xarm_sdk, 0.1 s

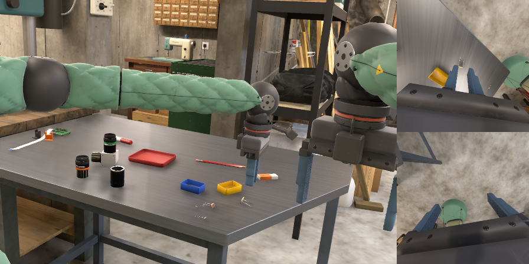R 693 -348 1030, 0 0 -100, 0 -100 0, 110. L 1010 -55 894, -2 0 -100, -97 -22 2, 23. Camera 154 -450 1260, 80 53 -26, 57 -82 7
right.set_servo_cartesian([692.5, -347.6, 1029.7, -179.9, 0.2, 0.0])
right.set_gripper_position(850)
left.set_servo_cartesian([1010.5, -54.9, 893.8, 179.1, 0.4, -77.2])
left.set_gripper_position(178)

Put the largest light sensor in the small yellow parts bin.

right.set_servo_cartesian([691.8, -346.9, 1030.6, -179.9, 0.1, 0.0])
left.set_servo_cartesian([1011.0, -53.3, 866.8, 180.0, 0.1, -77.2])
